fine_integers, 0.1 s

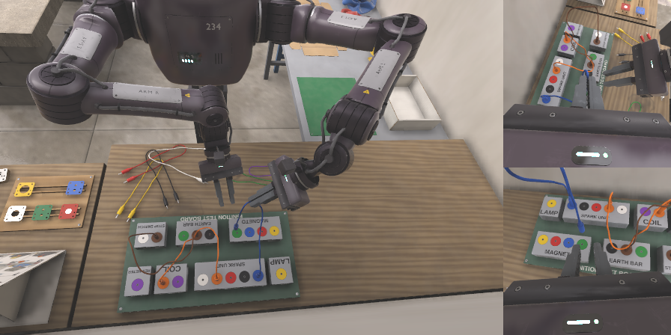R 489 53 1040, 70 14 -70, 20 -98 0, 20. L 542 117 1155, 11 -70 -70, -99 -16 0, 2. Base. Camera 769 37 1722, -49 12 -87, 9 99 9
48894,5255,104005,-28182,-2807,-11783,1996,54199,11667,115514,19121,-16316,7963,187,0,0,0

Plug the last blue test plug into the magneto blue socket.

48868,5229,103977,-28179,-2806,-11787,1996,54186,11668,115524,19126,-16315,7953,0,-10,2,1
